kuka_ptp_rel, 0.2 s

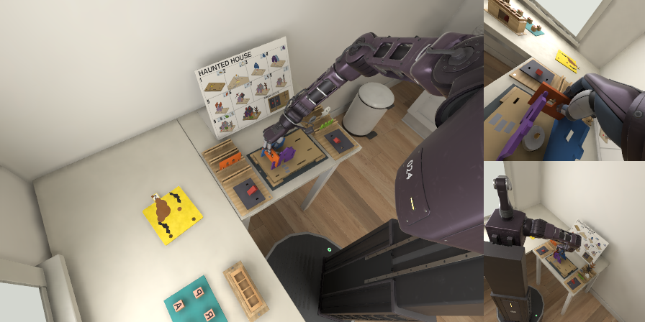R joints 32 57 -95 63 15 28 44, 358 -312 93, 4 16 -99, 73 67 14, 0, tips 13 35 103, 21 46 107, 6 41 103, -9 36 47, -19 36 43. Torso joints 926. Base. Camera 353 242 921, 10 -50 -86, -97 -25 3

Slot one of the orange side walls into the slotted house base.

PTP_REL {A1 0.01, A2 -0.02, A3 -0.01, A4 -0.05, A5 -0.02, A6 0.02, A7 0.04}
GRIP(0.5)
SET_thumb({thumb_x -2.0, thumb_y -14.6, thumb_z 4.3})
SET_index({index_x 3.0, index_y 12.4, index_z 3.1})
SET_middle({middle_x -0.2, middle_y 6.1, middle_z 1.3})
